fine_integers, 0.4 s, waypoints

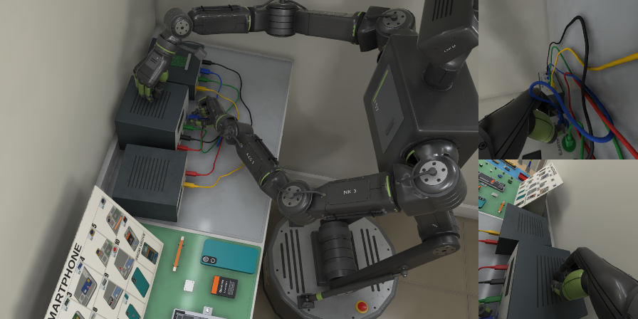R 657 -209 165, 5 4 -100, 68 73 6, 0, tips 15 37 124, 16 56 126, 6 43 74, -10 41 66, -21 39 59. L 542 -230 45, 79 -24 -56, 26 97 -5, 4, tips 16 -34 124, 16 -60 125, 6 -45 63, -10 -43 56, -22 -42 51. Base. Camera 562 750 1345, -10 -53 -84, -100 5 8
65747,-20863,16505,11475,28939,916,0,1479,3728,12391,1611,5639,12551,605,4324,7419,-997,4070,6582,-2110,3943,5929,54240,-23042,4466,2514,21599,-2037,357,1590,-3355,12418,1562,-5962,12511,648,-4462,6275,-998,-4278,5639,-2208,-4153,5092,0,0,0

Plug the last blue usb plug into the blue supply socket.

65553,-20850,14706,11371,29061,803,0,1606,3643,12499,1575,5606,12579,575,4354,7362,-1003,4066,6590,-2079,3948,5938,54440,-23052,4266,2397,21644,-2032,0,1752,-5229,11731,1855,-4195,11834,639,-4461,6397,-1009,-4308,5652,-2161,-4170,5138,6,2,7
